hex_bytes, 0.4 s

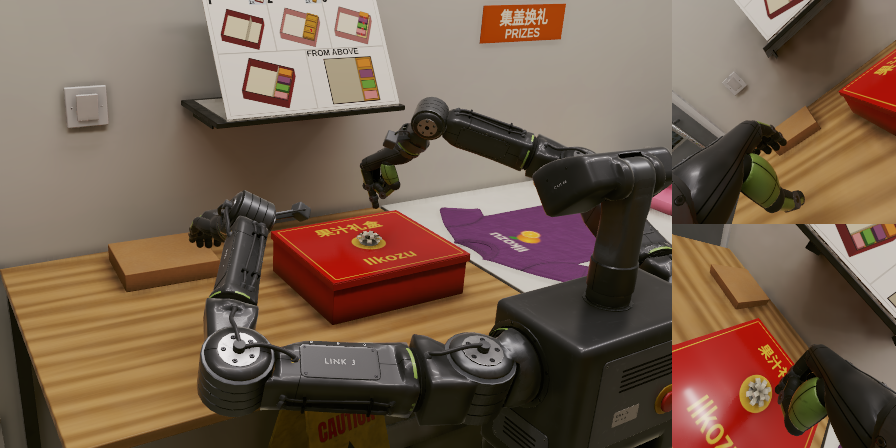R 105 550 1495, 1 100 0, -77 1 64, 0, tips 21 44 80, 17 46 124, 6 44 74, -10 40 66, -22 38 60. L -181 581 1266, -17 93 33, 44 37 -82, 71, tips 15 -4 124, 21 -90 125, 4 -90 126, -12 -91 122, -27 -92 108. Base. Camera 731, 1 37 93, 100 -4 0

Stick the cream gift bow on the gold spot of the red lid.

6CA57C7877A77EE8ADFFF8008008008008008008008008008008008008008008008078BD7167907F57FF1A880781A8018017E88027FF7DE8017FF7DD8017FE7F17FF800800800
